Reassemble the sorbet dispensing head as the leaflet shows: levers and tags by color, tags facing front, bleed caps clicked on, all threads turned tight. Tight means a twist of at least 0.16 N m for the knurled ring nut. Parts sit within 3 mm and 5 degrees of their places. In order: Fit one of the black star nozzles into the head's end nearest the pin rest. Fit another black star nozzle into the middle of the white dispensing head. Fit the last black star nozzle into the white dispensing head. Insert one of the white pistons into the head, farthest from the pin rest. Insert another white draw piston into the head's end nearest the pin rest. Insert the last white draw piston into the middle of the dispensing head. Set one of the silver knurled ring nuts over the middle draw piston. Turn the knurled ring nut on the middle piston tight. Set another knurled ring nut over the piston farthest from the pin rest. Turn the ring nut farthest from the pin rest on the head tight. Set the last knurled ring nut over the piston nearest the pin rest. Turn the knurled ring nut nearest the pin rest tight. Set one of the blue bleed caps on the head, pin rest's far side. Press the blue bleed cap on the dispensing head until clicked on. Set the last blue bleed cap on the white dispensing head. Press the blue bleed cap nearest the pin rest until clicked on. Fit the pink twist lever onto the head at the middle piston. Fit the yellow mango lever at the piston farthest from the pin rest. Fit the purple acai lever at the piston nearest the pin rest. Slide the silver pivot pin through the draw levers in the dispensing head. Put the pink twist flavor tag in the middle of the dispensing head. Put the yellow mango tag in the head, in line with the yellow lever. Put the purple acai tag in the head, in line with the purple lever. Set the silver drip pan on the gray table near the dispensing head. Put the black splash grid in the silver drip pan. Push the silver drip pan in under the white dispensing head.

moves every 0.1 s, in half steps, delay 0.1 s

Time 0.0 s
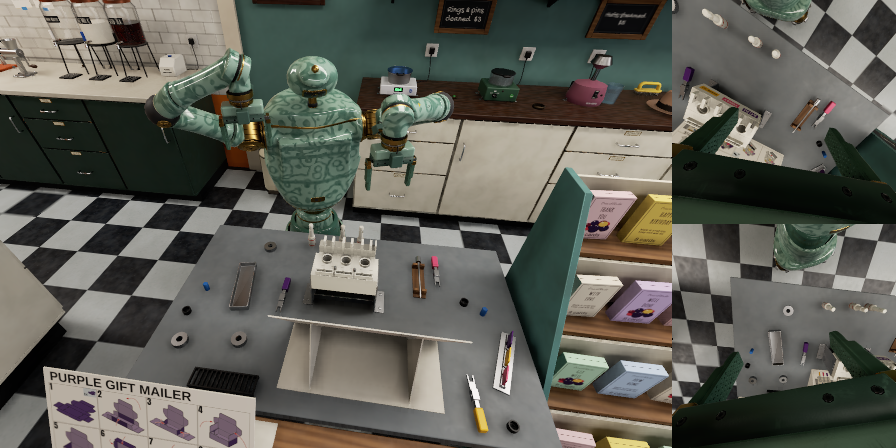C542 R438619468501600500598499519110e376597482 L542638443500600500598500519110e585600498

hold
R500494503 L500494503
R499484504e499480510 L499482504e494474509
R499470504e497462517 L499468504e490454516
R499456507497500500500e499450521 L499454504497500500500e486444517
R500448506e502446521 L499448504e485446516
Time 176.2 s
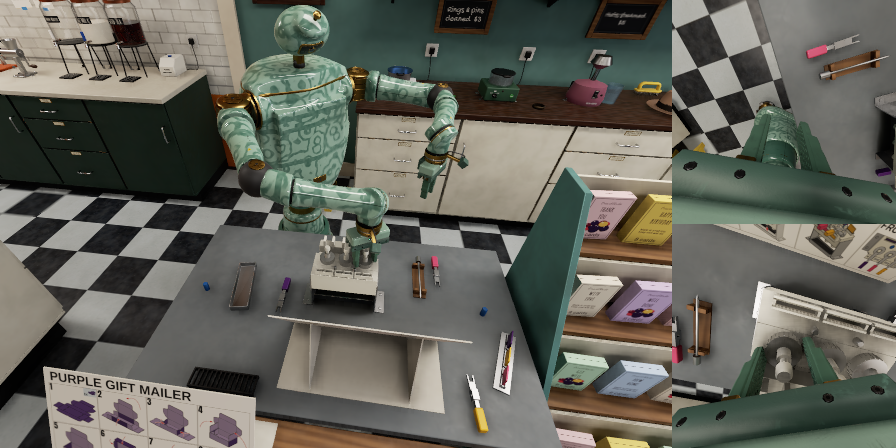C542 R524680405500600500406500465047e454614417 L581663467500600500438500422034e597606538

hold
hold
hold
R499500501500506500500
R499500501500538500500
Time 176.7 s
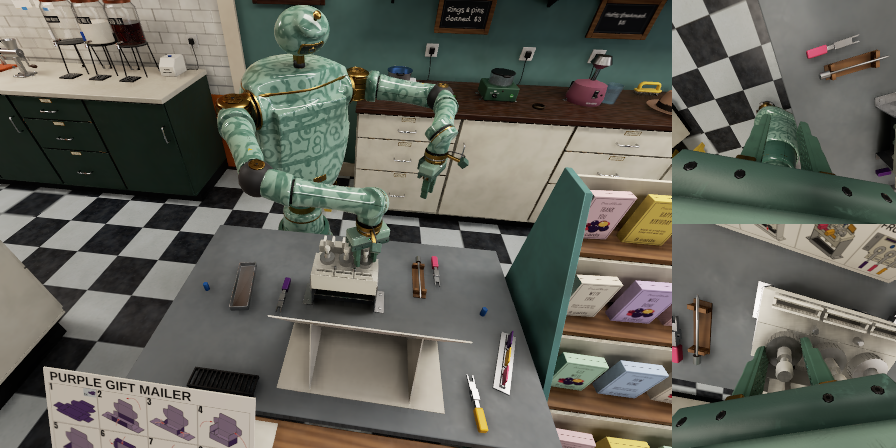C542 R524680405500600500406500465042e454614417 L581663467500600500438500422034e597606538

R499500501500572500500
R499500501500590500500
R499500499500588500500
R499500499500560500500
hold
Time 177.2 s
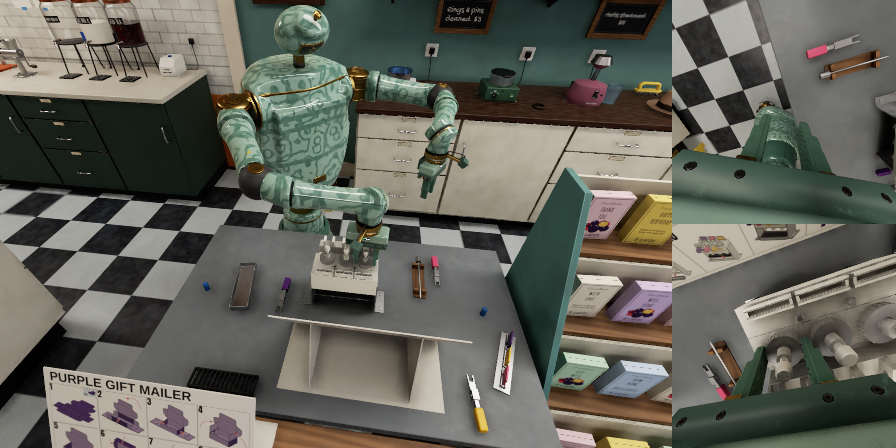C542 R524680405500600500404500527043e453616418 L581663467500600500438500422034e597606538

hold
hold
R499498501500544500500
R499498501501582501500
R499500501501564501500
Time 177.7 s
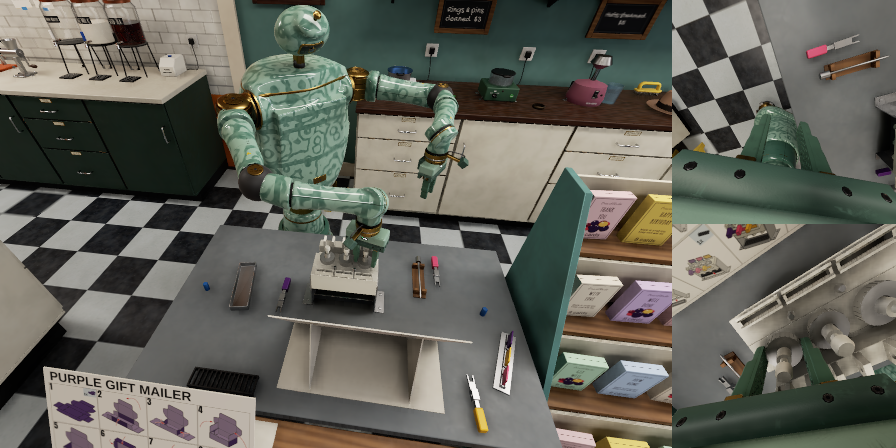C542 R524680405500600500413500549043e453617418 L581663467500600500438500422034e597606538

R499500501500526500500
hold
hold
R499500501500502500510
R499500501500502500505
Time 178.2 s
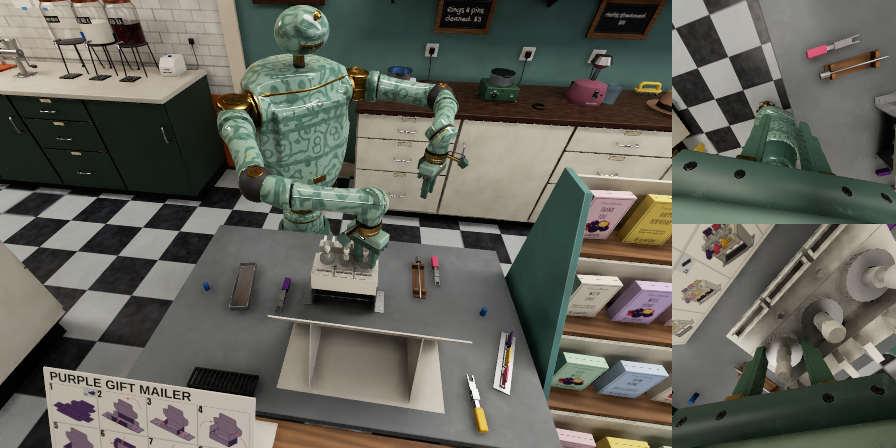C542 R524680405500600500424500565045e453619418 L581663467500600500438500422034e597606538

R500496500
R500484500
R500468500
R499448501
R496434501
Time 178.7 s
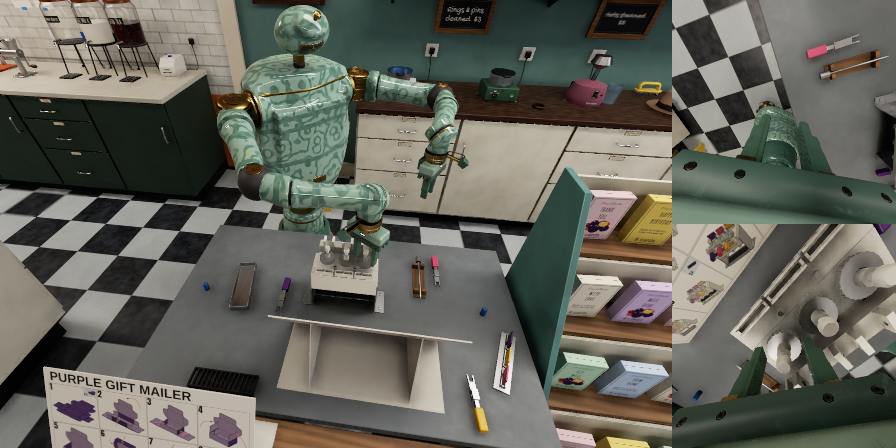C542 R523676405500600500425500566048e453617417 L581663467500600500438500422034e597606538

R482436502
R463448503e463478486
R435468503e433494482
R410486503
R395496504501498501500
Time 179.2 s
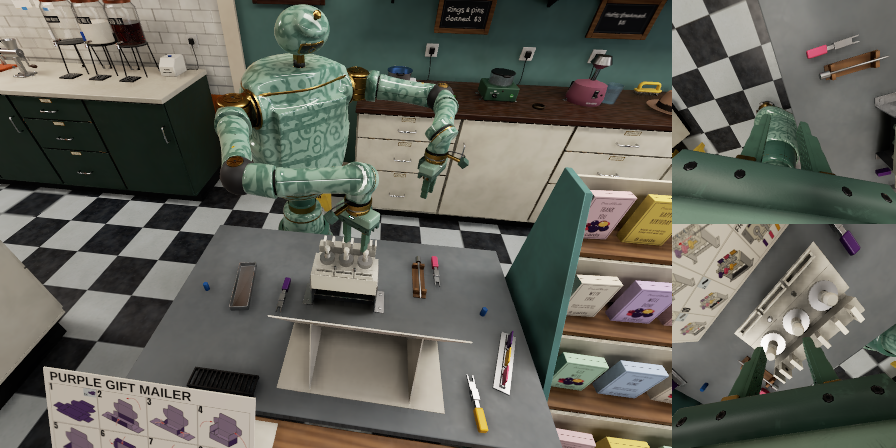C542 R513663406501600500425501566048e444610414 L581663467500600500438500422034e597606538

R393500506
R393502506501498501500
R393504506500498500497
R394512505
R397520505
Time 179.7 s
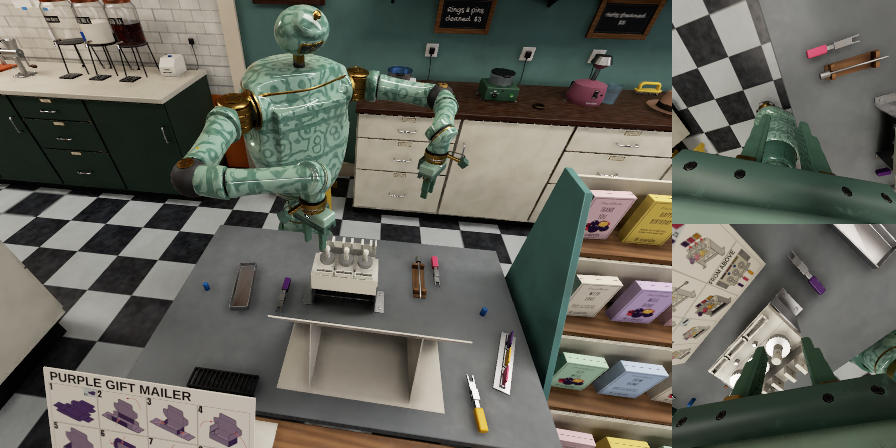C542 R485663407501600500424501565045e416610412 L581663467500600500438500422034e597606538

R400532505501498501500
R400540505
R401542506
R401542506
R404542506
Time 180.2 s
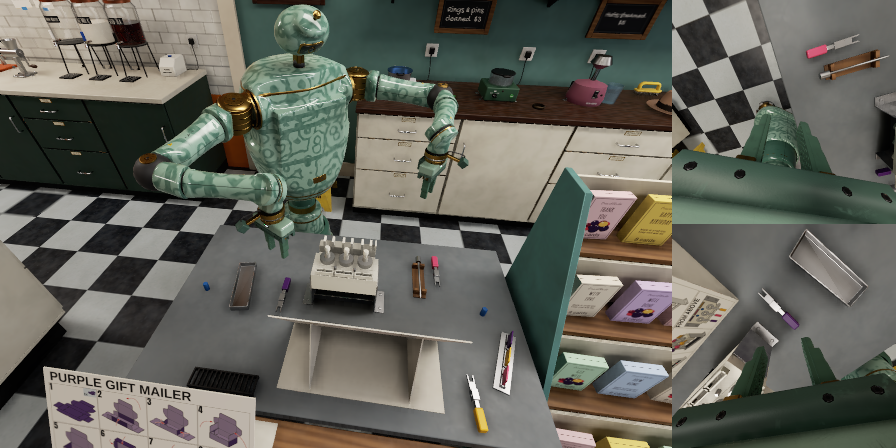C542 R458672409501600500423501564045e390612420 L581663467500600500438500422034e597606538

R402544505501498501497
R404544503500498500497
R402544505
R402542505
R404542506501498501500
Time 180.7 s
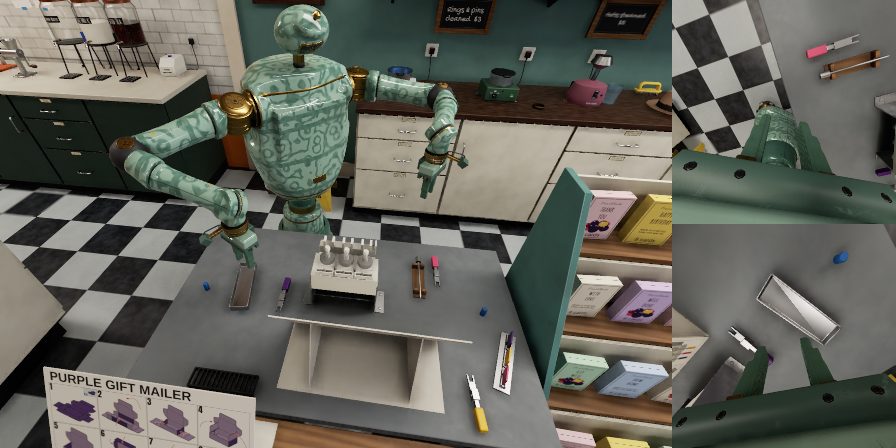C542 R432684410501600500422500563042e371607434 L581663467500600500438500422034e597606538

R404542506
R402542505
R405542505e473480538
R411540505e478488534
R431530502497498500500e485488524
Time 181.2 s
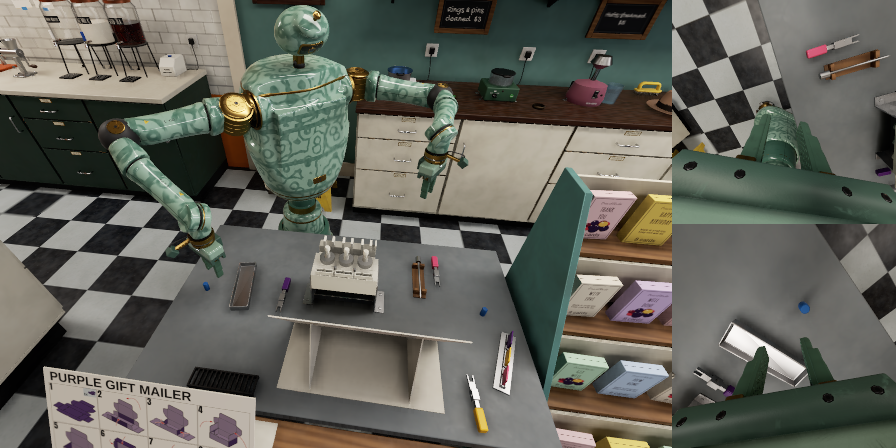C542 R407696411500600501422499562042e361600446 L581663467500600500438500422034e597606538

R451520502e493488513
R475510503e497496506
R493502501
R500498500
hold
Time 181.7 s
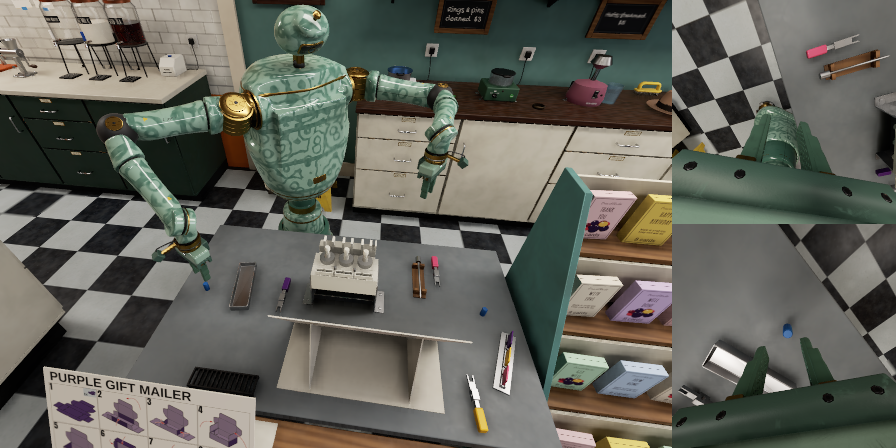C542 R398700412500600500421500562042e358598450 L581663467500600500438500422034e597606538

R500502500
R499512501
R499524504
R497538506
R494548506
R496548504
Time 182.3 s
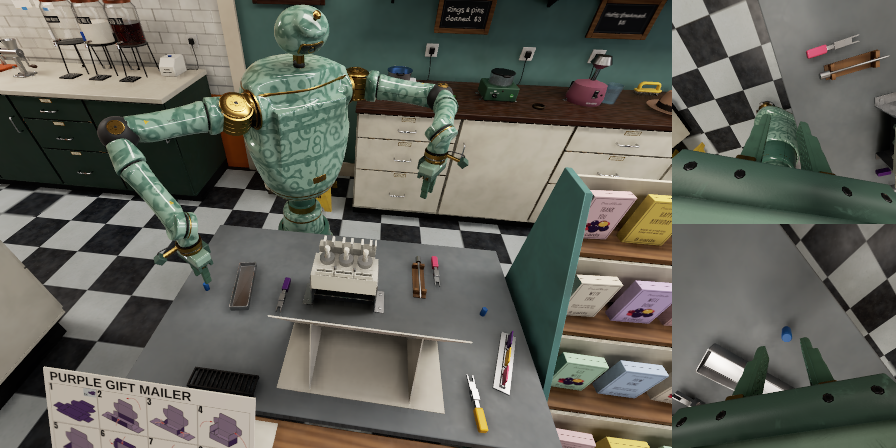C542 R397705412500600500421500562042e360600448 L581663467500600500438500422034e597606538

R499542504
R500530503
R500520500
hold
hold
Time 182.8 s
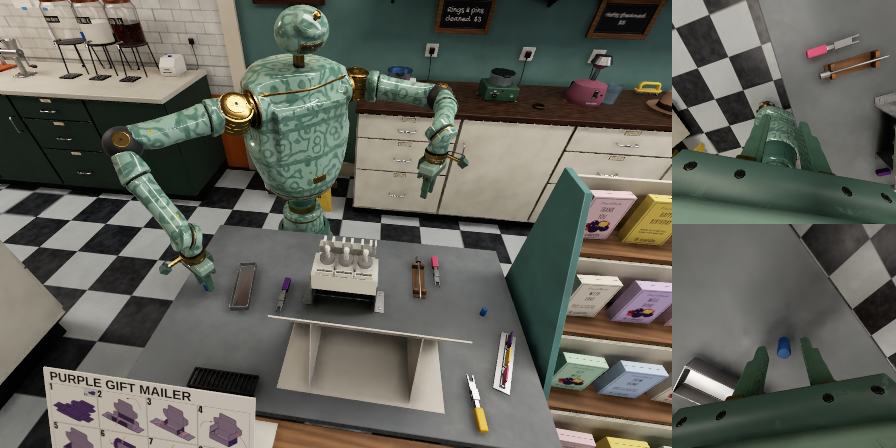C542 R397715413500600500421500562042e363604443 L581663467500600500438500422034e597606538

hold
R499500501500500500467
hold
hold
hold
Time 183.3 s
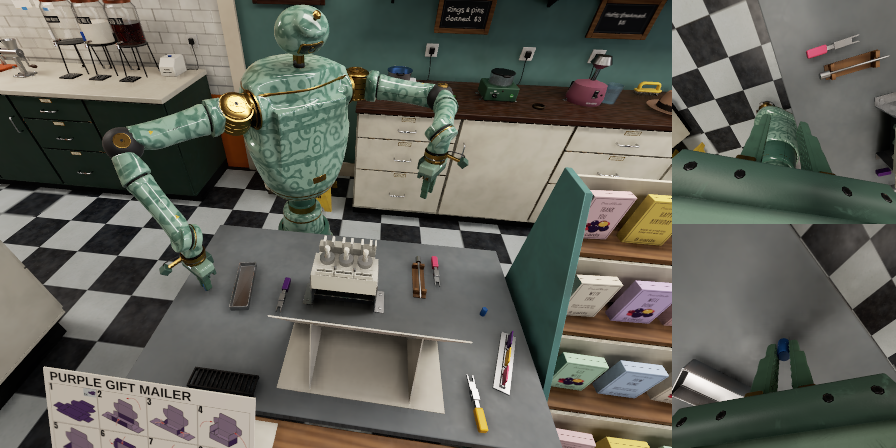C542 R397715413500600500421500562015e363605443 L581663467500600500438500422034e597606538

R503494500
R506488500
R520476497500498500500
R541464495500494500500
R564456493500490500500
R581452490500488500500
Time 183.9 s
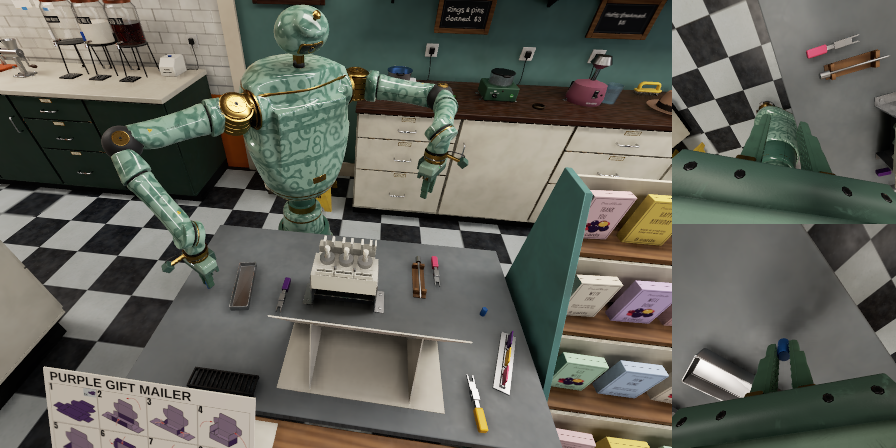C542 R401711412500600500420500560015e363604443 L581662467500600500438500422034e597606538

R588450491501488501500
R590450491500488500500
R590450491500488500500
R590450491501486499500
R589450490501486499500
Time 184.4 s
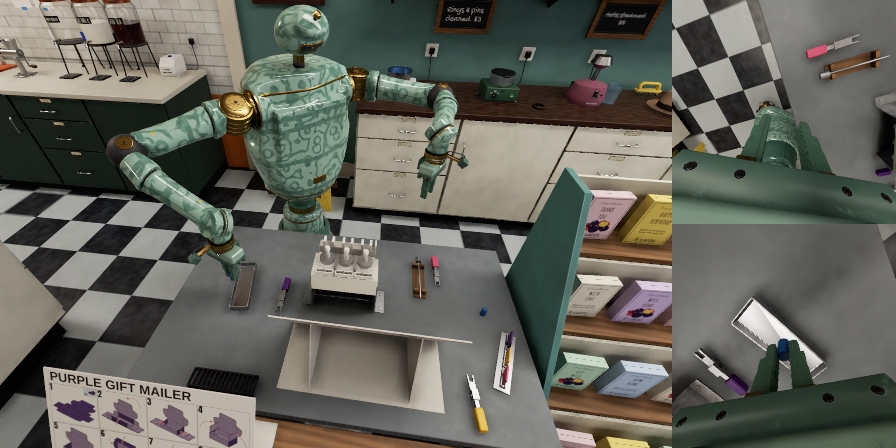C542 R424697410500600500414500551015e368607437 L581663467500600500438500422034e597606538

R589450490500488500500
R590450491500488500500
R590450491500486500500e563504453
R590450491500486500500e568500454
R589450490500488500500
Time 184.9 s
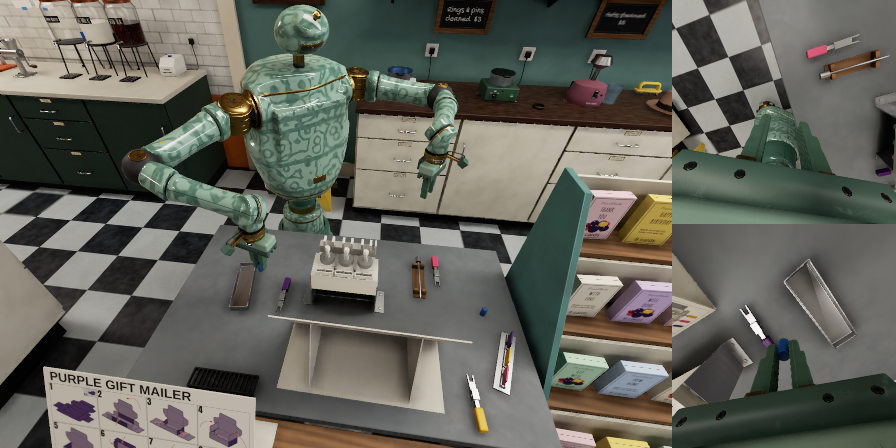C542 R449684407500600500408500540015e382612425 L581663467500600500438500422034e597606538

R590452491500488500500
R590450491499488499500
R590456491499486499500
R595466489500486500500
R598480489500486500500
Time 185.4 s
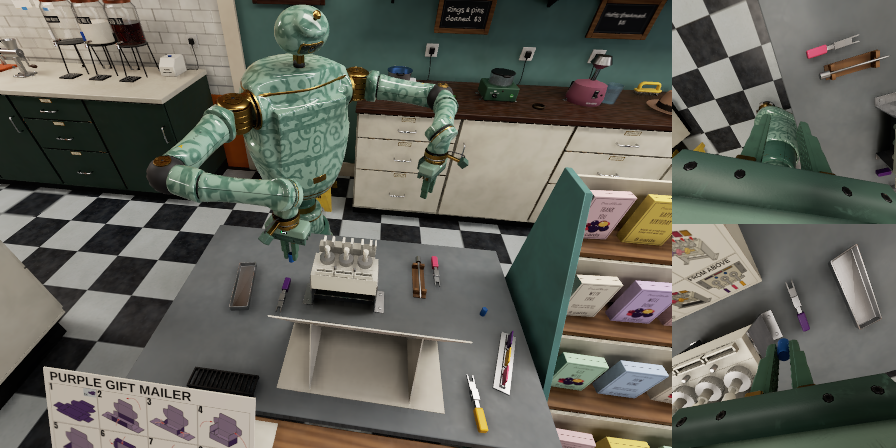C542 R473672404500600500404500528015e403611415 L581663467500600500438500422034e597606538

R600490489499486499500
R593500491499486499500
R581508492499488499500
R557512494499492499500
R528514497
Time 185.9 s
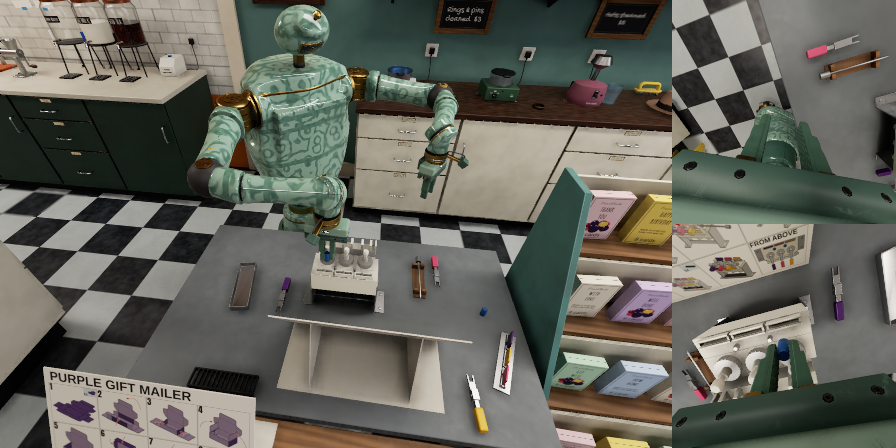C542 R498670401499600501401499516015e428610412 L581663467500600500438500422034e597606538

R508512497
hold
hold
hold
R497502500504498499500
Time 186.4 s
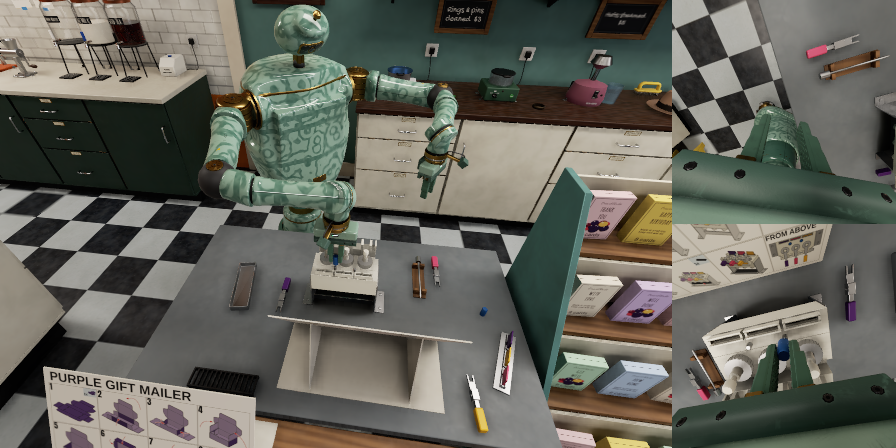C542 R502672400500600500401500515015e432612412 L581663467500600500438500422034e597606538

R496504499506498497500
R496508499
R499512501
R499518501
R499522501
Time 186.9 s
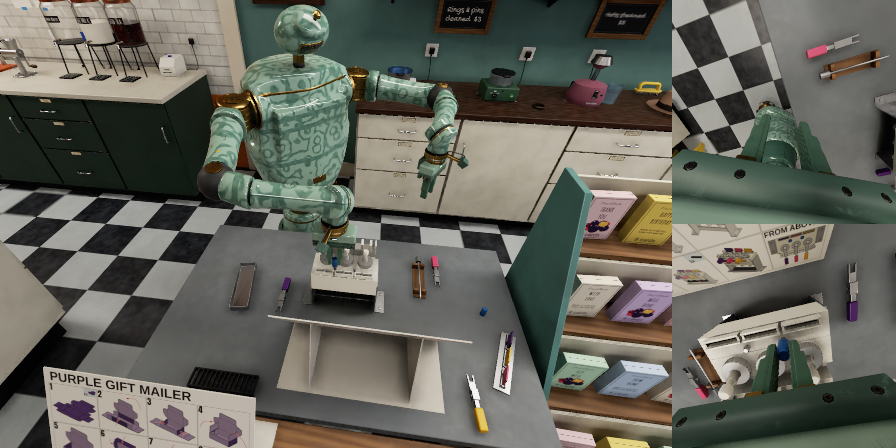C542 R501674400501600503401500514015e431613412 L581663467500600500438500422034e597606538

hold
R500508500
hold
hold
R497498497500500500511
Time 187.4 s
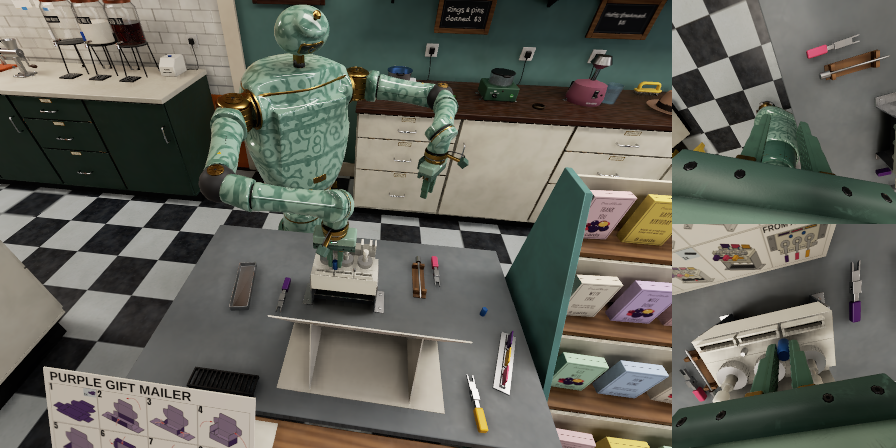C542 R502677400501600503401500514015e431615412 L581663468500600500438500422034e597606538

hold
hold
hold
R501496501
R501482501
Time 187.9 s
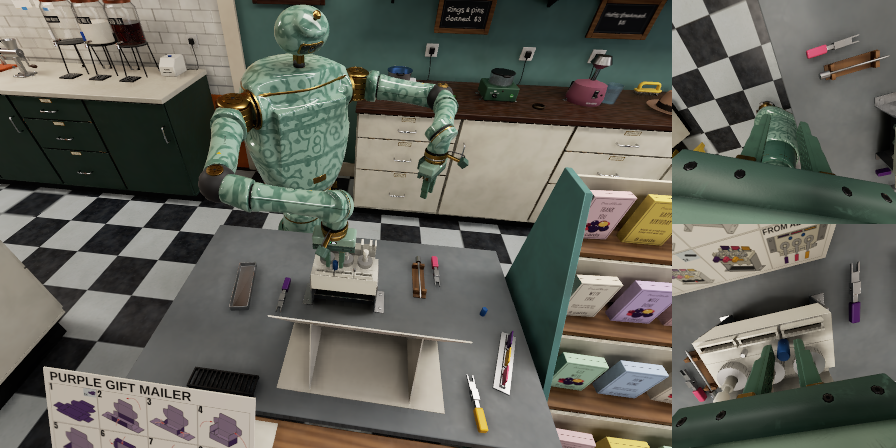C542 R501677400501600503401500514026e431615412 L581663467500600500438500422034e597606538

R499468501499500501500
R499474501496500501500
R500490503494500500500
R500500503
hold
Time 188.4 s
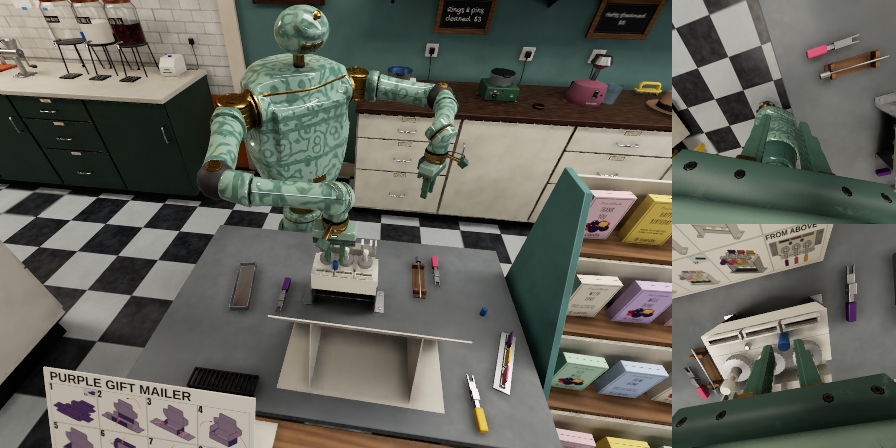C542 R502672400501600500401500514026e431612412 L581663467500600500438500422034e597606538

hold
R499500501500500500474
hold
hold
hold
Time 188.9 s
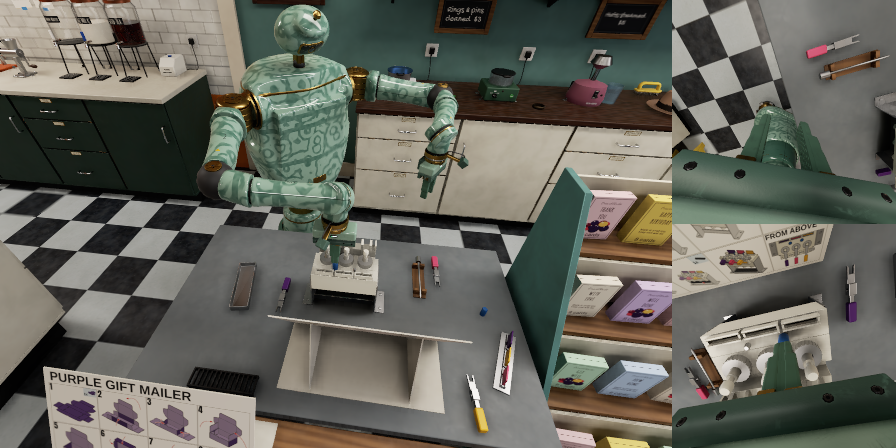C542 R502673400500600500401500514000e431612412 L581663467500600500438500422034e597606538

R501500501
R501510501
R499520501
R499526501
R499534501
R499536501
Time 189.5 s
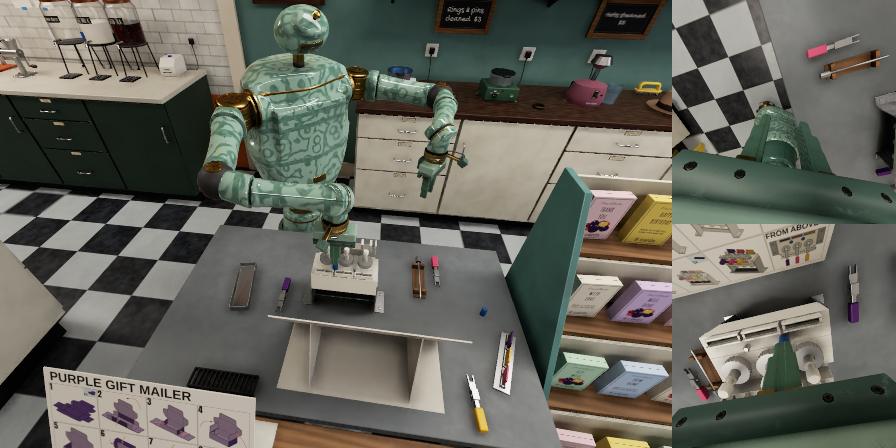C542 R502674400501600499401501514000e431613412 L581662468500600500438500422034e597606538

hold
hold
R497506500 L501494496
R497476500 L501486496
R500438500
R497414503
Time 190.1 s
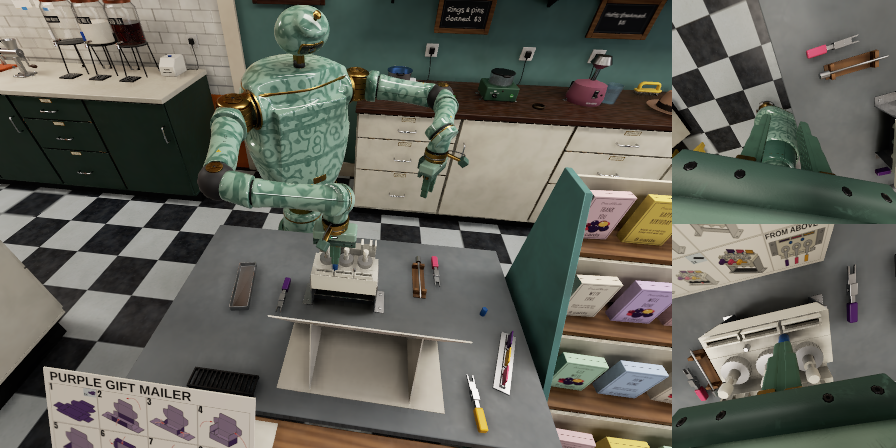C542 R502673400500600500401500514000e431612412 L581661467500600500438500422034e597606538

R497438503 L499498504
hold
hold
R500500500
hold
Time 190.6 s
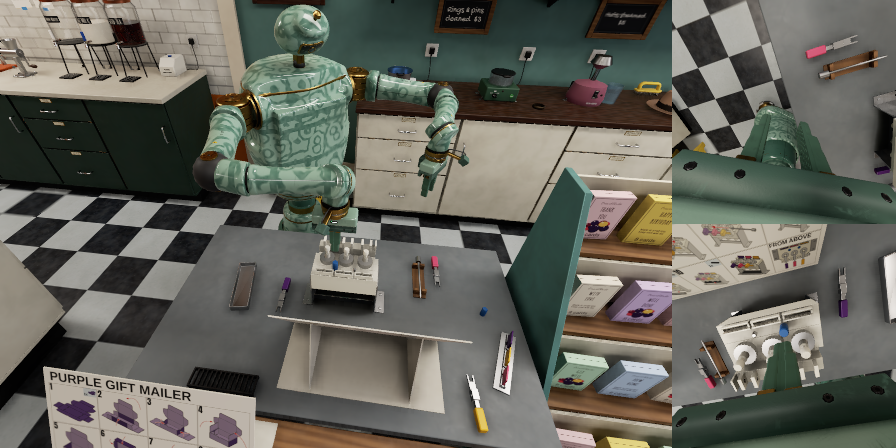C542 R502661400501600500401501514000e431606411 L581661467500600500438500422034e597605538

B500501495
B501504487
B502507477
B503510468
B503513459
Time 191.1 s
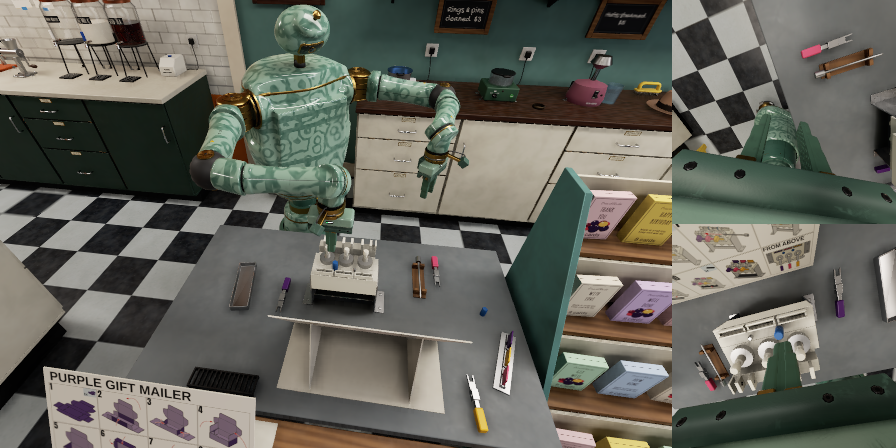C542 R498661400501600500402501517000e428606413 L580661464500600500435500424034e598605534

B504515450
B504517443
B505519436
B506521431
B507522426
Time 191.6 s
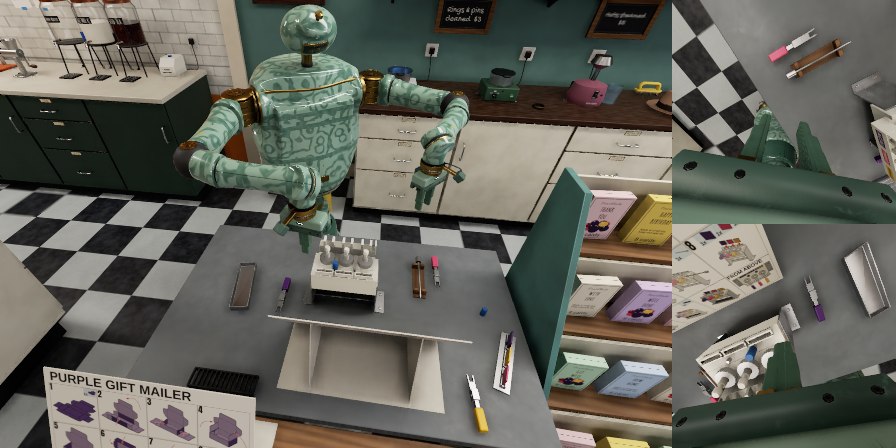C542 R480661399501600500407501536000e413606426 L572661446500600500422500438034e604605511

B507523422
B507524419
B507525417
B507525417
B507524419
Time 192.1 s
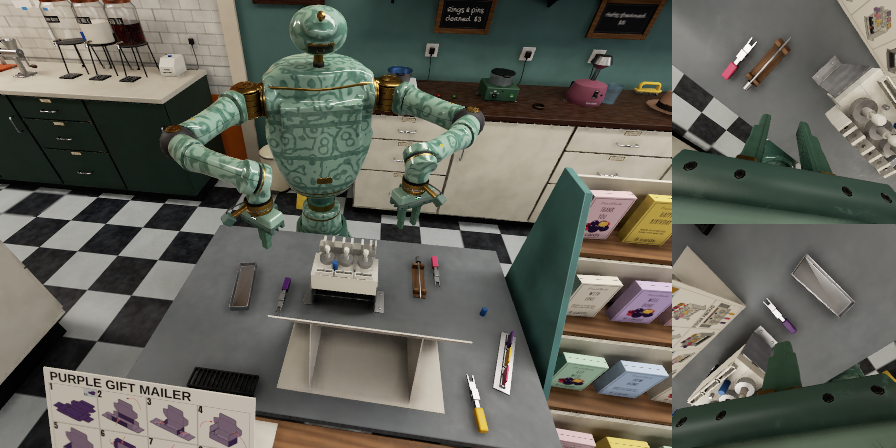C542 R452661405501600500421501562000e396606450 L554661423500600500407500463034e603605476

B507523421
B507523424
B507522428
B506520433
B505518440
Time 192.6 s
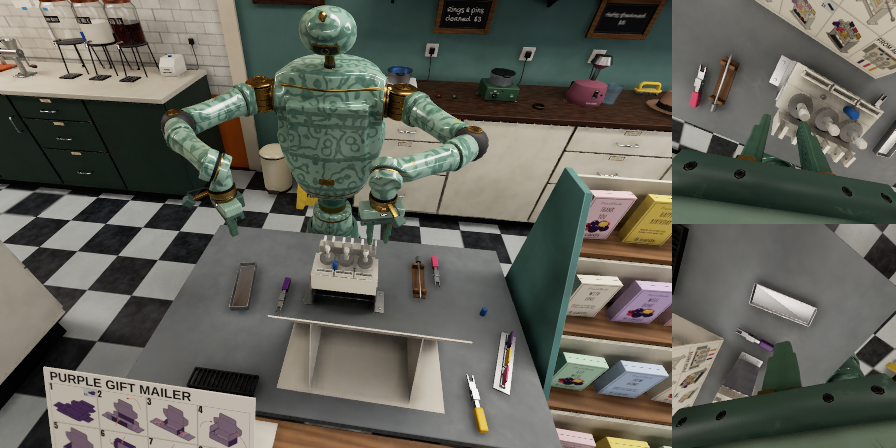C542 R427661418501600500442501582000e387606477 L530661406500600500400500492034e593605443

B504516446
B504514454
B503511463
B502508472
B501505481
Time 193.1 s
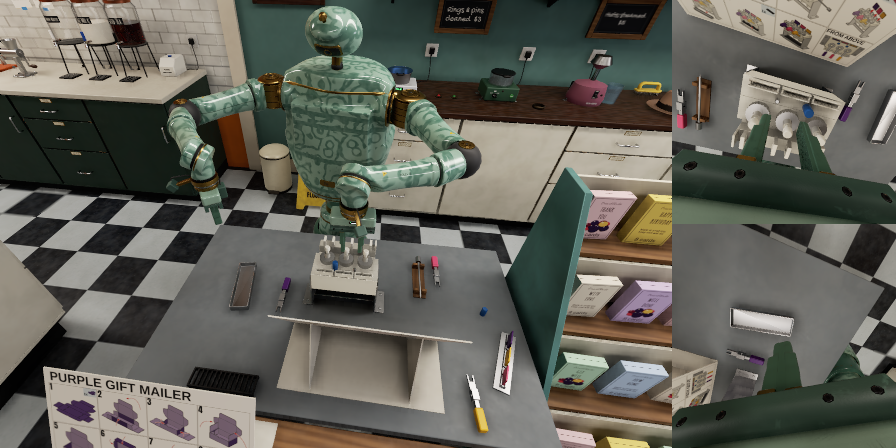C542 R414661430501600500459501591000e385606496 L513661399500600500401500511034e581605424

B501503491
hold
hold
hold
hold
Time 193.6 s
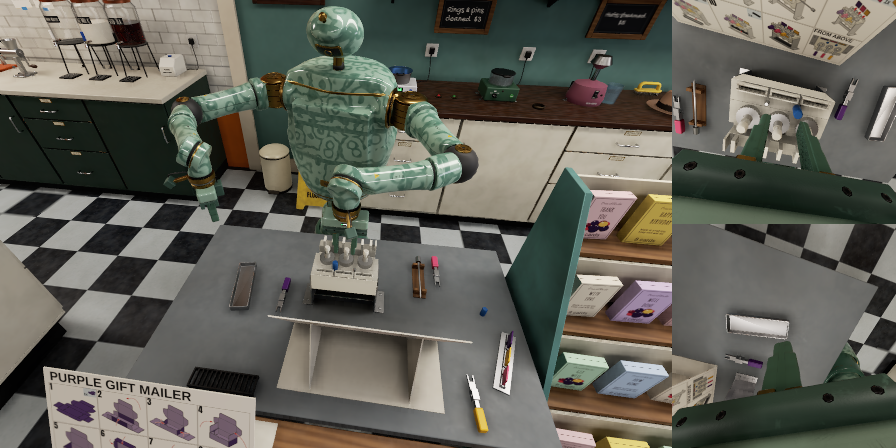C542 R412661433500600500462500592000e385606500 L510661398500600500401500514034e578605420

L520500500500496500500
L544502495500490500500
L572504492500484500500
L593506491500482500500
L607508491500480500500
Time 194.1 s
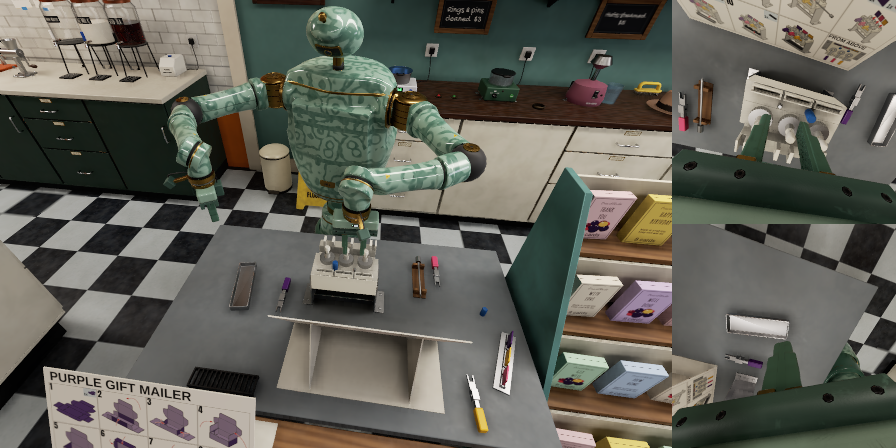C542 R412661433500600500462501592000e385606500 L518661397500600500400500507034e586605422

L609510489500478500503
L606520489500476500500
L605532488501478499500
L602540488501478499500
L600544489499480499503
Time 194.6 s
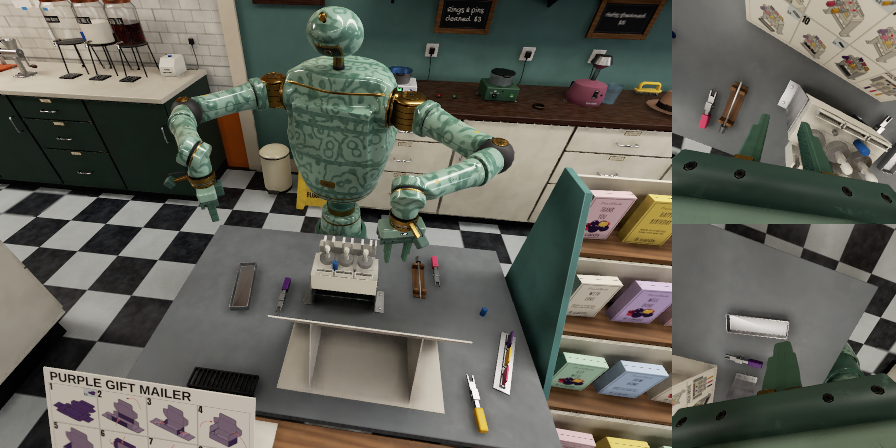C542 R412661433500600500462501592000e385606500 L547666395500600500401500487037e608607433

L599546491499480499500
L600546489500478500500
L600548489500478500500
L600548489500480500500
L600546489500480500500
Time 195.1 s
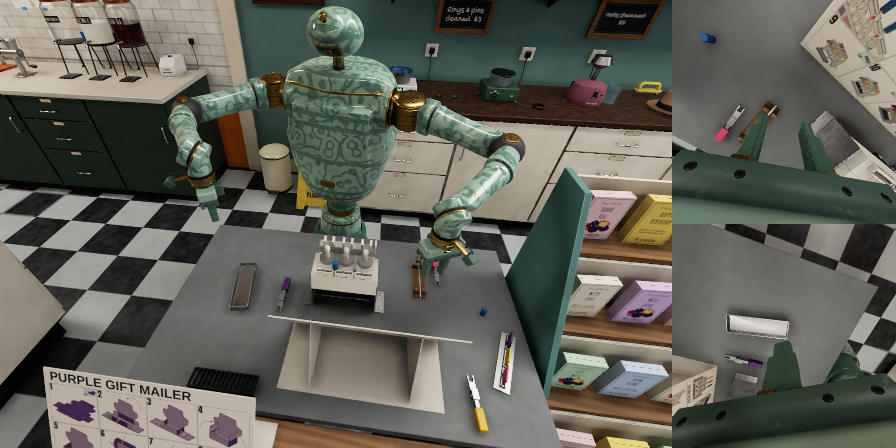C542 R412661433500600500462501592000e385606500 L574679392500600500405500468040e620609445

L600546489499478499503
L600546489499478499500
L598546489499480499500
L598546489500480500500
L592544490500480500500
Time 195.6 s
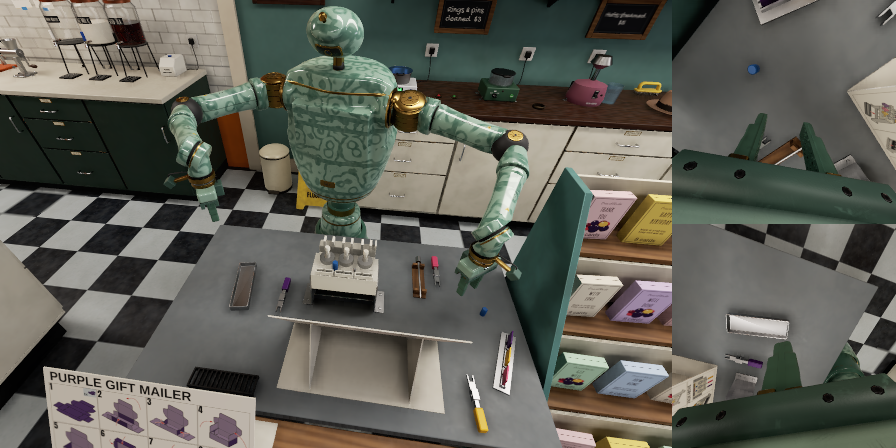C542 R412661433500600500462501592000e385606500 L601692389500600500413500450043e625610451

L572534492499484499500
L549522495499490499500
L523510497
hold
L500500500
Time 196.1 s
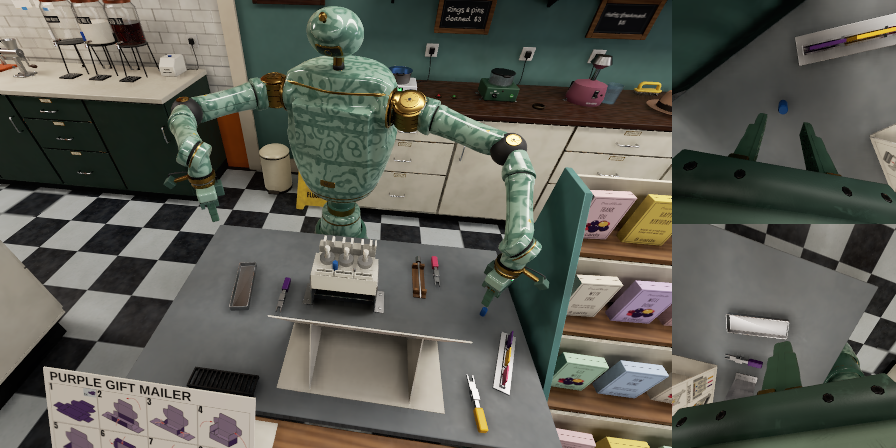C542 R412661433500600500462501592000e385606500 L618700387500600500420500440043e625612451

hold
L500502500
L499524504
L500546506500498500500e489510489
L501552504
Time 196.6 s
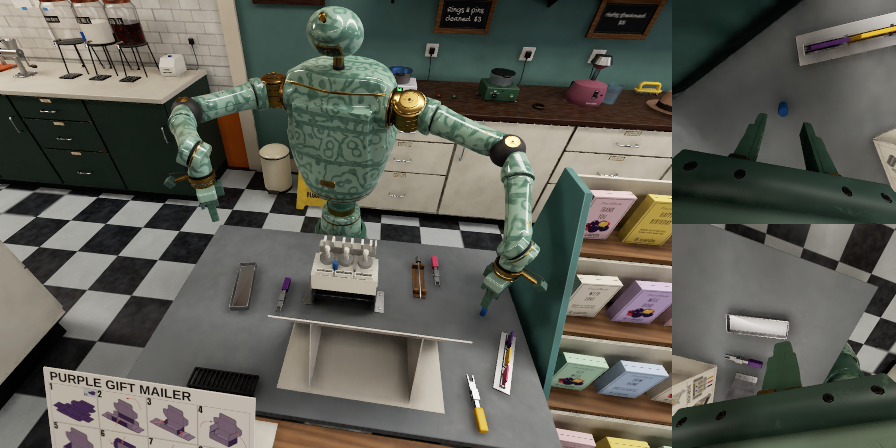C542 R412661433500600500462501592000e385606500 L617703388500600500420500440043e624613451

L500544503
L501540504
L500536503
L499522501
hold
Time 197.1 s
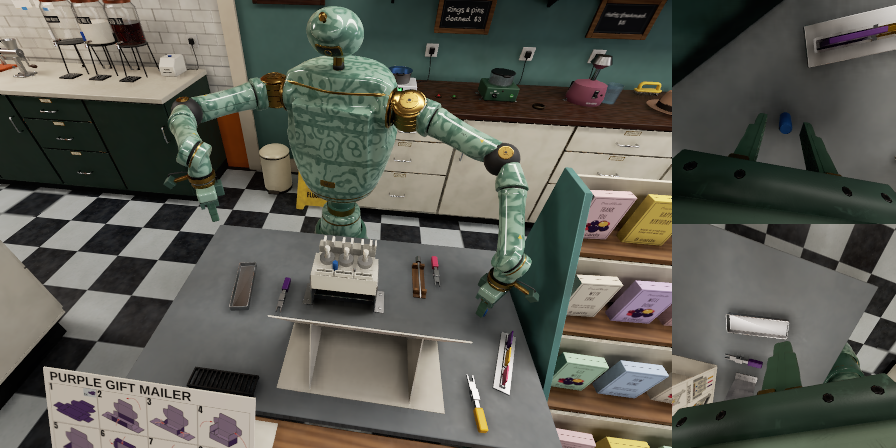C542 R412661433500600500462501592000e385606500 L618715388500600500420500440043e621618447

hold
hold
L501496499
L501496499499500501500
hold
L501498501
